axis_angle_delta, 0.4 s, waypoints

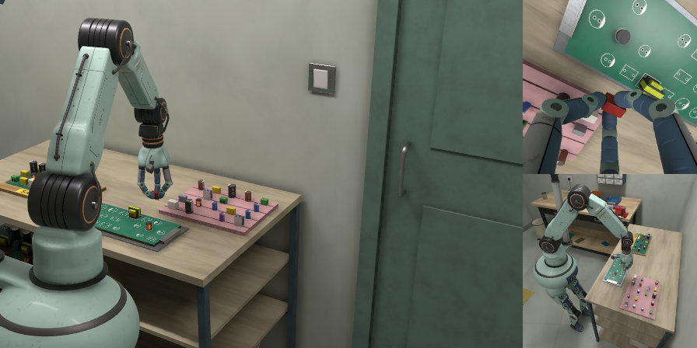R 461 131 99, 0 0 -100, -1 100 0, 11, tips 0 -14 146, 12 7 146, -12 6 147. Base. Camera -924 -955 918, 81 43 -40, 47 -88 1

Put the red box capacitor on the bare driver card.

position: -5.4 8.0 -0.9; rotation: 0.77 0.22 -0.60 0.8; gripper: 0.0; thumb: 0.0 0.7 -0.3; index: -1.0 -0.5 -0.5; middle: 1.1 -0.6 -0.6
